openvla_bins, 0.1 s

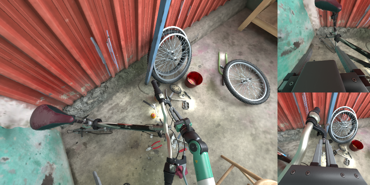R 204 106 697, -25 -57 78, 96 -26 11, 10. L -240 425 534, -57 -21 79, 65 -71 28, 80. Base. Camera 1326, 0 -36 -93

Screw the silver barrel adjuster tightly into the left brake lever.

129 128 129 125 118 133 24 128 128 128 128 128 128 255 128 128 128
